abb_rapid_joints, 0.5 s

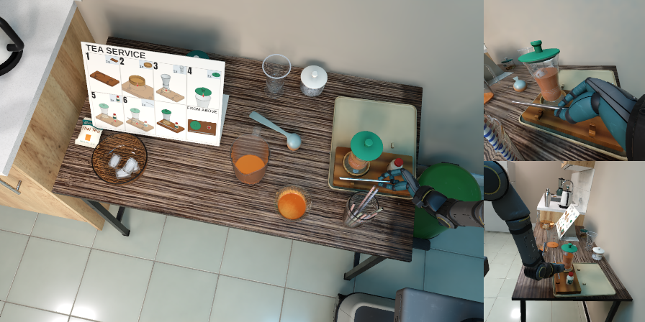R joints -15 49 -1 116 -43 -48 80, 478 248 85, -6 80 -60, 100 6 -3, 0, tips 13 32 104, 14 49 105, 6 37 57. Torso joints 563. Base. Camera -28 551 1363, 36 8 -93, 20 -98 -1
MoveAbsJ [-15.2,48.7,-0.5,115.7,-43.0,-48.3,79.6], vmax, fine, tool0;
g_MoveTo 0.0;
Set_thumb [12.9,32.3,104.2];
Set_index [13.7,48.7,105.2];
Set_middle [5.6,37.1,56.7];
Set_torso [563.1];
Set_base [0.0,0.0,0.0];

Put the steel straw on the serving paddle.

MoveAbsJ [-14.6,56.1,-0.7,111.2,-41.5,-51.6,76.1], vmax, fine, tool0;
g_MoveTo 0.5;
Set_thumb [13.9,36.8,103.2];
Set_index [13.7,44.8,104.2];
